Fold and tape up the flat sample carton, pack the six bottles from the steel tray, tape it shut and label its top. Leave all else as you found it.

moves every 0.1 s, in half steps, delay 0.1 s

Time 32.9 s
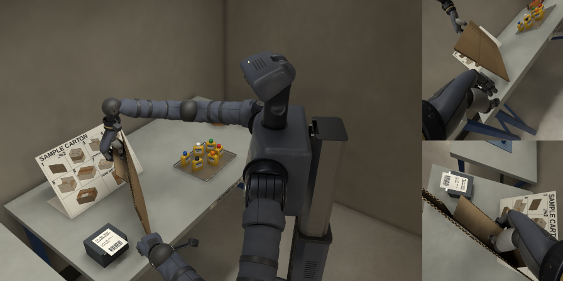C533 R404707535541589519419545463000t516545621i521558625m503556624r488554623l473555609e472672570 L449741444488597523545526414011t515466625i521440625m504441625r488440622l472438609e518698354

hold
hold
R497510497496498507500r500498499
R494522493490498519500r500496498
R497532495490498519500r500498499
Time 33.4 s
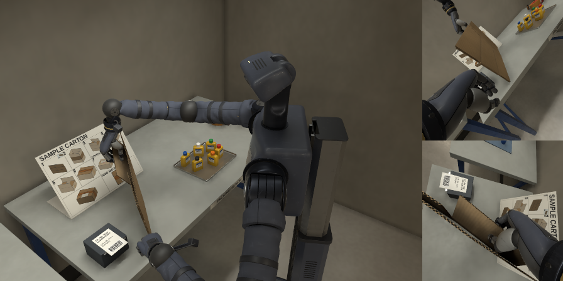C533 R404708534539590518418543462000t516545621i521558625m504557624r487556623l473555609e472673571 L449741444488597523545526414011t515466625i521440625m504441625r488440622l472438609e518698354

R500532498495500512500
R495528495497500505500i499478489m501492496l502499499
R485522491
R486512493500500502500
hold
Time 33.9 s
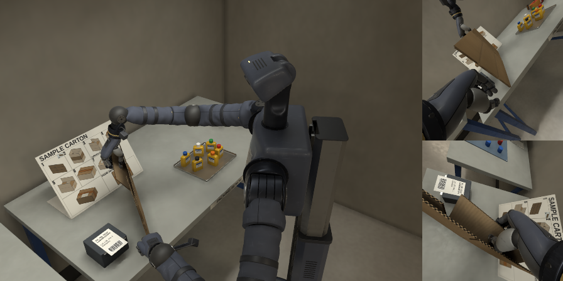C533 R401715533530594513415533459000t515545621i519557624m505557624r487556623l472557609e475680573 L449741444488597523545526414011t515466625i521440625m504441625r488440622l472438609e518698354

hold
hold
hold
Le495492497
R500502500502500501500m500491495l500499500 Le484470487
